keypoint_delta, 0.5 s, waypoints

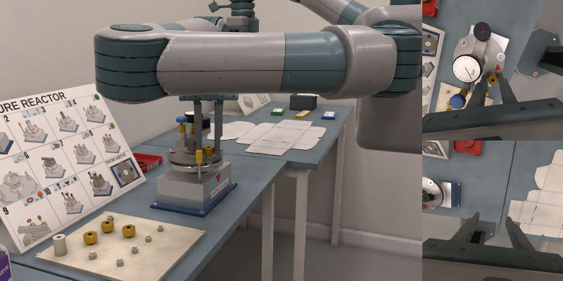R 88 145 1235, 0 100 0, 41 0 91, 70. L -12 276 928, -2 100 3, 100 2 8, 30. Base. Camera 414, 0 27 96, 100 2 0

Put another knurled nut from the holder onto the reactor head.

R500500500 L488455467494499520507501479 B500500500
